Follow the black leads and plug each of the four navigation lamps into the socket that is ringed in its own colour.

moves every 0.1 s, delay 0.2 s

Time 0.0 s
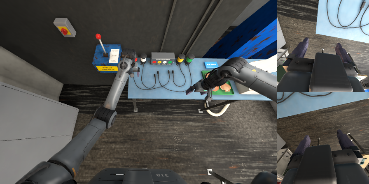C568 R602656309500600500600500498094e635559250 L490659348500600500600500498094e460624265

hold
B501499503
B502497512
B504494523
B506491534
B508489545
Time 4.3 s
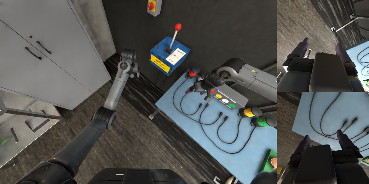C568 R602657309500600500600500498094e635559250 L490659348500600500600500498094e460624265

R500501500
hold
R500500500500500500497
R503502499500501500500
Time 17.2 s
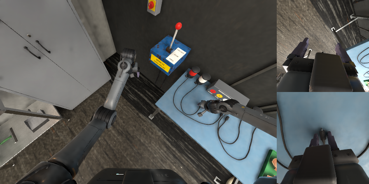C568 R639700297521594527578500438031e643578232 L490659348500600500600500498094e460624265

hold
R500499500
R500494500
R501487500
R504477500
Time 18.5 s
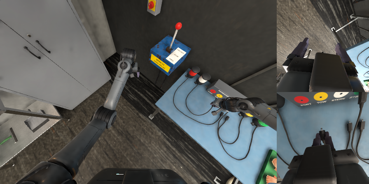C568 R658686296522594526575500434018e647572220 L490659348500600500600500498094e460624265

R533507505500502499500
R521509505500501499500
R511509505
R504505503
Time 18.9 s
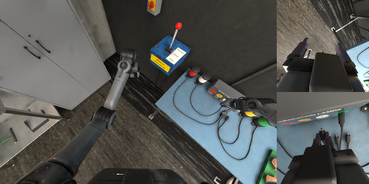C568 R677687296524594524571500430018e646573224 L490659348500600500600500498094e460624265

hold
hold
R502500502
R505501504
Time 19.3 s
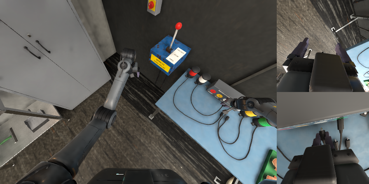C568 R680690298524594524571500430018e645574227 L490659348500600500600500498094e460624265

R505500505
R504500504
R504500504
R504499504
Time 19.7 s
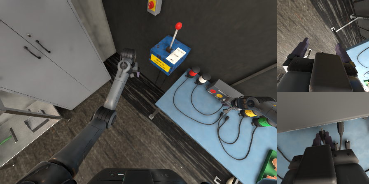C568 R681690299524594525571500429018e645575229 L490659348500600500600500498094e460624265

R504499504
R504499504
R505498505
R507497507
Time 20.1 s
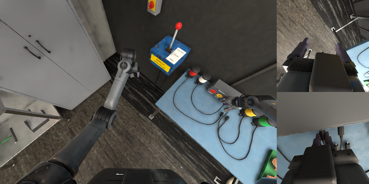C568 R683690301524594524571500430018e644576231 L490659348500600500600500498094e460624265

R508497508
R509497509
R511496510
R512495511
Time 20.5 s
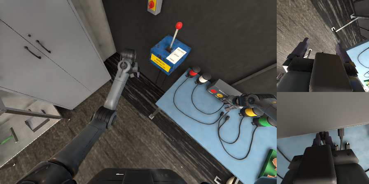C569 R684690302523595523571500430018e644576233 L490659348500600500600500498094e461624265

R511495511
R509495509
R507497506
R504498503
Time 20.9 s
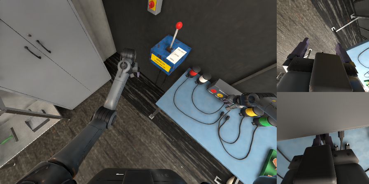C569 R684690302522595522571500430018e643576234 L489659348500600500600500498094e461623265

R501499501
R498500498
hold
hold
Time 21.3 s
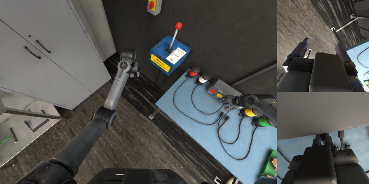C568 R684690302524594524571500430018e643576233 L490659348500600500600500498094e460624265

hold
R498500498499500501514
hold
R498500498500500500500
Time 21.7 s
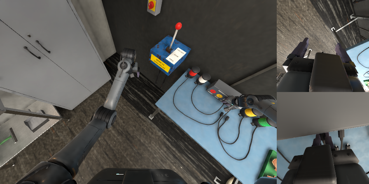C568 R684690302524594525571500429018e643576232 L490659348500600500600500498094e460624265

hold
hold
hold
R499496500
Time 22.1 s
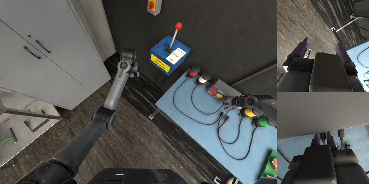C568 R684690302524594524571500429032e644576232 L490659348500600500600500498094e460624265

R498491498
R496484494
R494477487
R492479478
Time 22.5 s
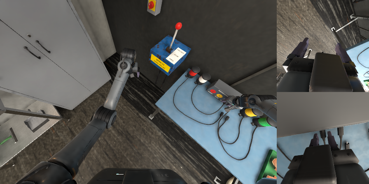C568 R683687301524594525571500429032e644575230 L490659348500600500600500498094e460624265

R490489465
R488501458500498500500
R489511459500496500500
R491515469500495501500
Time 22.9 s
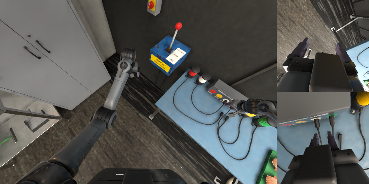C568 R679680289524594525571500430032e648570215 L490659348500600500600500498094e460624265

R495513481500495501500
R498509491
R499504496500499500500
hold
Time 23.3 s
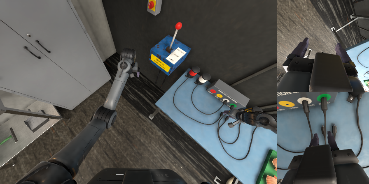C568 R676686277522594526576500435032e649569205 L490659348500600500600500498094e460624265

hold
hold
R498501507500500500492
R496503513
R496509516
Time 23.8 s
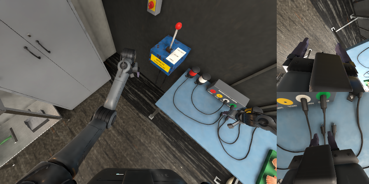C568 R675686276522594526576500435032e649569204 L490659348500600500600500498094e460624265

R497515514
R498517508
R500515501
R504508496
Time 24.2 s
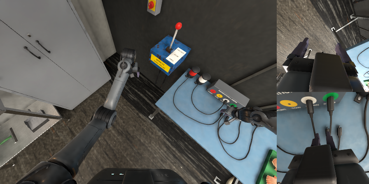C568 R674690282522594526576500435024e648571212 L490659348500600500600500498094e460624265

R508503493
R510502492
R508503492500500500503
R503509493
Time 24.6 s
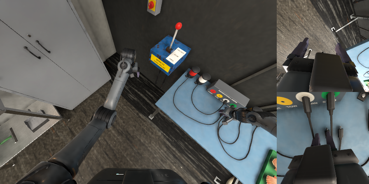C568 R675694281522594526576500435024e648573214 L490659348500600500600500498094e460624265

R499514494
R498511496
R500506499
hold
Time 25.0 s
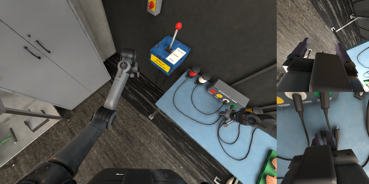C568 R677698279522594526576500435024e648574215 L490659348500600500600500498094e460624265

hold
R499500500500500500473
hold
R500501499
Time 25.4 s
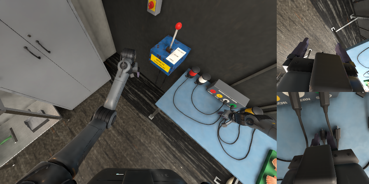C568 R677700278522594526576500435027e648574216 L490659348500600500600500498094e460624265

hold
R500500499
R500495500
R500487501
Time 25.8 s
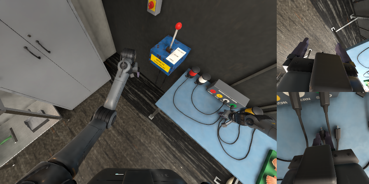C568 R677700278522594526576500435018e648574216 L490659348500600500600500498094e460624265

R500475502
R499467504
R495467511500501500500
R489473520
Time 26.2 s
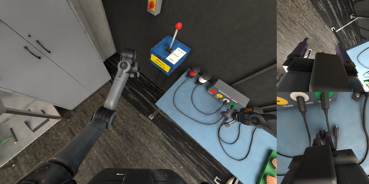C568 R677691279522594527576500435018e648572212 L490659348500600500600500498094e460624265

R482485531499502500500
R477494540499503500500
R475498544500503500500e495504539
R475500544500503500500
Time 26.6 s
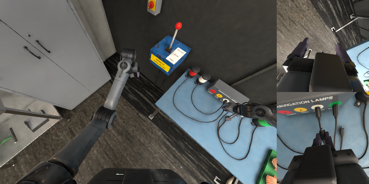C568 R671682289523594525575500433018e648570211 L490659348500600500600500498094e460624265

R477500543
R478504540500502500500
R486511534
R495518525500501500500
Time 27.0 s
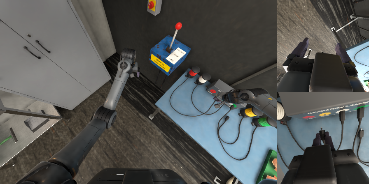C568 R660682309524594524572500431018e645572229 L490659348500600500600500498094e460624265

R501517515500501500500
R502512508
R502506503
hold
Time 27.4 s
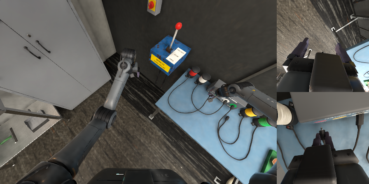C568 R658689319524594524571500429018e639577242 L490659348500600500600500498094e460624265

hold
R503500502
R505499504
R504499505
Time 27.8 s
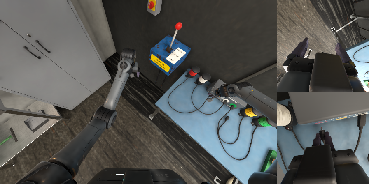C568 R659690319524594524571500429018e638578244 L490659348500600500600500498094e460624265

R504500504
R504500503
R504499504
R504498505
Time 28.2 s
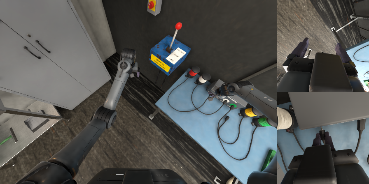C568 R661690321524594524571500429018e637579245 L490659348500600500600500498094e460624265

R505498505
R506498506
R507497506
R508497507
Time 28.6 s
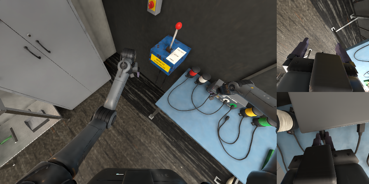C568 R662689322523594523571500429018e637579246 L490659348500600500600500498094e461624265

R509496509
R510496509
R510495510
hold
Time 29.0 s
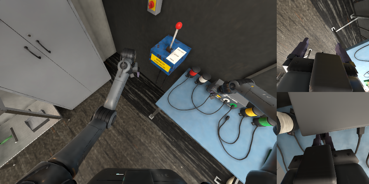C568 R663689323523595522571500430018e636580248 L490659348500600500600500498094e461624265

hold
R507497507
R504498504
R501499501
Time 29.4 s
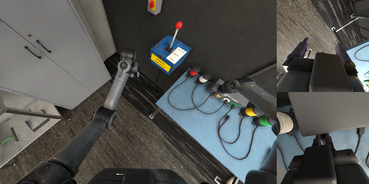C569 R663689324522595522571499430018e635580249 L489659348500600500600500498094e461623265

R499500499e503496496
R499500498
hold
hold
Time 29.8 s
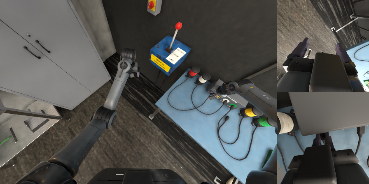C568 R663689323524594524571500429018e636579247 L490659348500600500600500498094e460624265

R499500498500500500514
hold
hold
hold
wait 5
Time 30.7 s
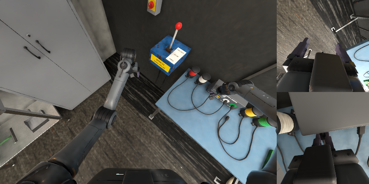C568 R663689323524594525571500429018e636579247 L490659348500600500600500498094e460624265

hold
hold
R499495499
R498488497
R498480493
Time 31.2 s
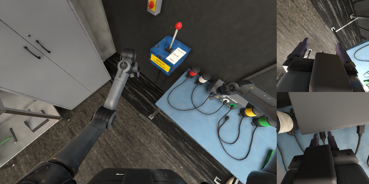C568 R662689323524594524571500429032e636579247 L490659348500600500600500498094e460624265

R499477486
R506483476
R513492466
R518497458
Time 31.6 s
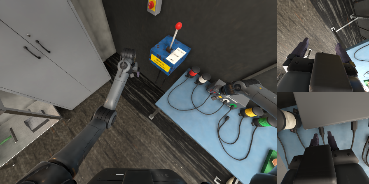C568 R662681319524594524571500429032e640574240 L490659348500600500600500498094e460624265

R521499454
R522501453
R521502453
R520506453
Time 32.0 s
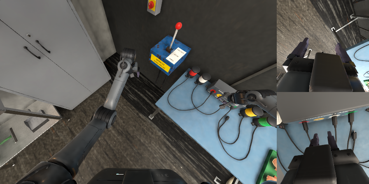C568 R669679302524594524571500429032e647571223 L490659348500600500600500498094e460624265

R520509454
R519512458
R516513464
R512510475
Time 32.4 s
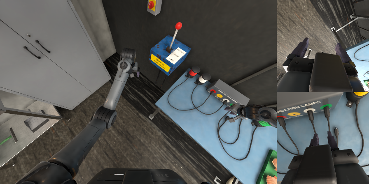C568 R678681280524594524571500429032e649569207 L490659348500600500600500498094e460624265

R507506485
R503503493
hold
hold
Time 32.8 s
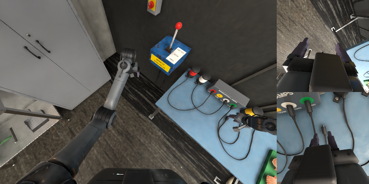C568 R684686269524594524571500429032e649568201 L490659348500600500600500498094e460624265

hold
R501504501
R501510502500499500496
R502518503
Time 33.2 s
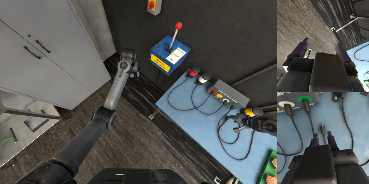C568 R684686268524594524571500429032e649568201 L490659348500600500600500498094e460624265

R504523504500499500500
R504523504
R502518503
R501512501
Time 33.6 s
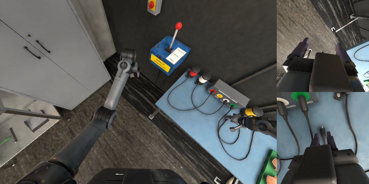C568 R685695270524594524572500431028e649571207 L490659348500600500600500498094e460624265

R501507501
hold
R500500500
R500500499500500500472
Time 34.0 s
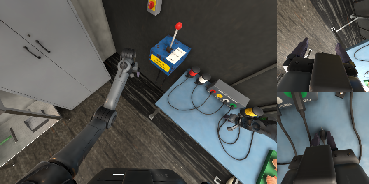C568 R686700270524594524572500430028e648574213 L490659348500600500600500498094e460624265

R500500500
hold
hold
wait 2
R500499500
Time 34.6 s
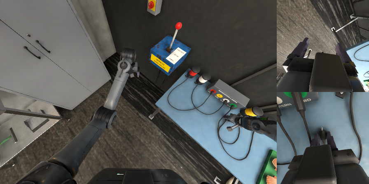C568 R686700270524594524572500430021e648574213 L490659348500600500600500498094e460624265

R500494500
R500488500
R500477501
R499468503
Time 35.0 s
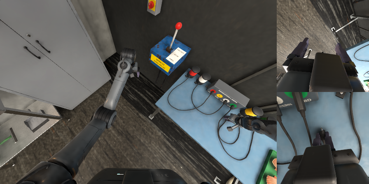C568 R686699270524594524572500431018e648573212 L490659348500600500600500498094e460624265

R495468509
R490473517
R484483528
R480492537500501500500
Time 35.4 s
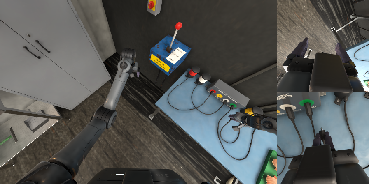C568 R685686272524594525572500430018e649569204 L490659348500600500600500498094e460624265

R477497542
R477500543
R478502541e495504537
R480504539500501500500e492505537
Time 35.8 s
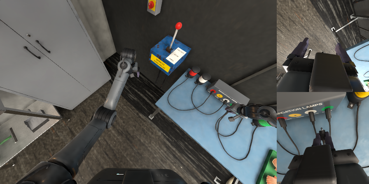C568 R676681287524594524571500430018e648570212 L490659348500600500600500498094e460624265

R489509533e491508534
R496518523
R501516515
R502513506
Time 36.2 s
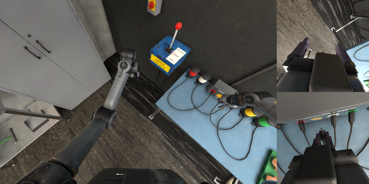C568 R668684304524594524571500429018e645573228 L490659348500600500600500498094e460624265

R502506502
R501502500
hold
hold
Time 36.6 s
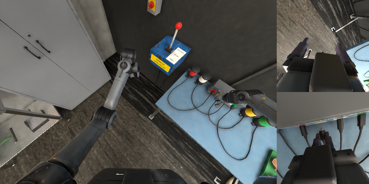C568 R669689308524594524571500429018e643576234 L490659348500600500600500498094e460624265

R502500503
R504500505
R504500505
R505500504
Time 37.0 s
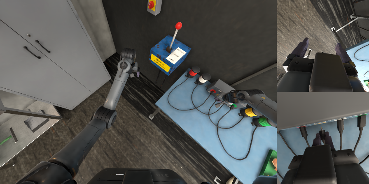C568 R670690309524594524571500429018e642577235 L490659348500600500600500498094e460624265

R504499504
R503499504
R504499504
R505499505
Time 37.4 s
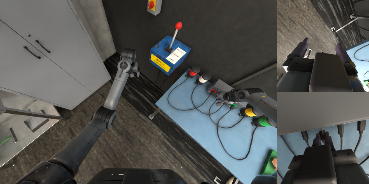C568 R671689311524594524571500429018e642577237 L490659348500600500600500498094e460624265

R505498506
R506498507
R508497508
R509497509
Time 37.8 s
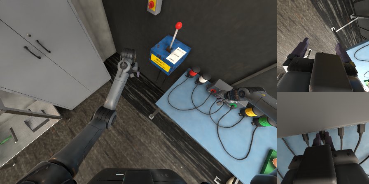C568 R673689312523594523571500429018e641578238 L490659348500600500600500498094e461624265

R510496511
R510495510
hold
R509495510
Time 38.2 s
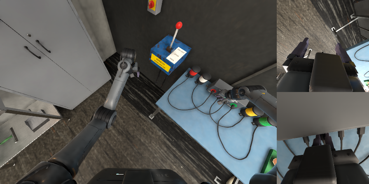C569 R674689313522595522571500430018e640578241 L489659348500600500600500498094e461623265

R507496507
R504498504
R501499501
R499500499
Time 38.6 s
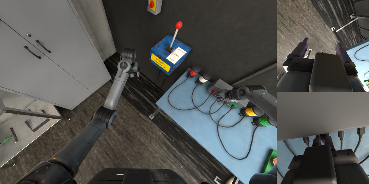C568 R674689313523595522571500430018e640578241 L490659348500600500600500498094e461623265

R498500499
hold
hold
R498500499500500500514
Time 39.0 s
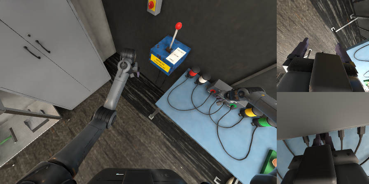C568 R673690313524594524571500429018e641578238 L490659348500600500600500498094e460624265

hold
hold
hold
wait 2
R500498499
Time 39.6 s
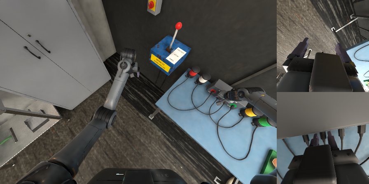C568 R673690312524594524571500429032e641578238 L490659348500600500600500498094e460624265

R499493498
R496485496500500500503
R494475494
R489469489500500500518
